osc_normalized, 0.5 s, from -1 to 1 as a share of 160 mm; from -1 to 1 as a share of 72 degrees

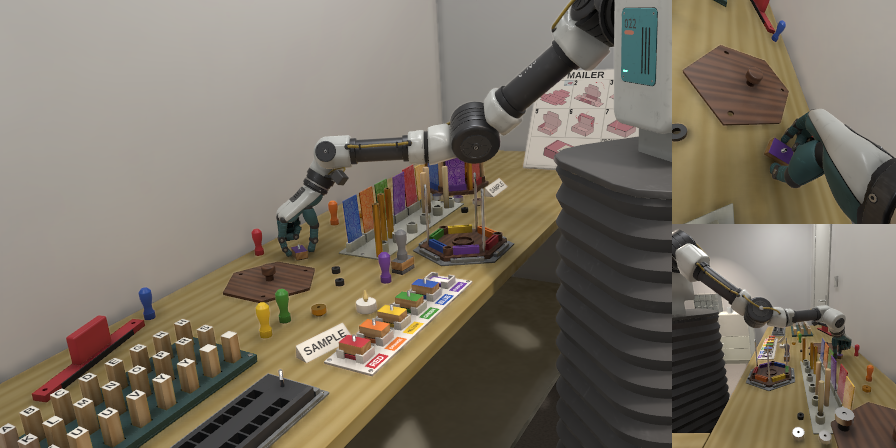R 564 -496 19, 0 0 -100, 99 12 0, 22, tips 15 21 124, 15 72 125, 7 43 75, -9 40 66, -21 39 59. Base. Camera 689 934 546, -14 -94 -32, -98 18 -10

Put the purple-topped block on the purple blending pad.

[0.000, 0.000, 0.000, 0.000, 0.000, 0.000, 1.00, 0.000, 0.060, 0.000, 0.001, -0.049, 0.001, 0.000, 0.000, -0.007, 0.000, 0.000, 0.000, 0.000, 0.000, 0.000, 0.000, 0.000, 0.000]
